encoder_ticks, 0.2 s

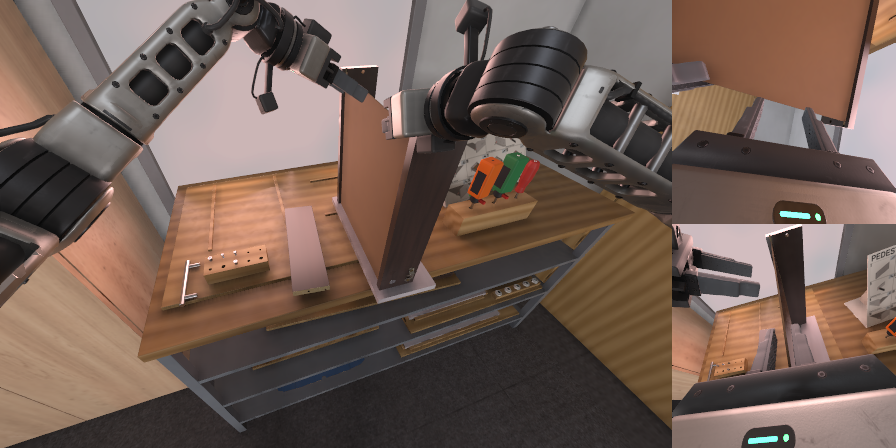R joints 76 48 -57 128 39 -83 60, 513 -143 394, 88 16 -45, 17 -98 0, 22. L joints 85 8 -52 60 -95 65 -21, 613 -81 421, 34 -77 -54, 91 41 0, 55. Torso joints 480. Base. Camera 123 -8 541, 75 -8 -66, -10 -99 0
2912,2590,1395,3502,2494,1103,2728,22,3019,2134,1455,2734,966,2786,1812,55,480,0,0,2048

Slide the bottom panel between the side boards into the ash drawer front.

2911,2592,1395,3503,2495,1104,2728,22,3019,2134,1455,2734,966,2786,1812,55,480,0,0,2048
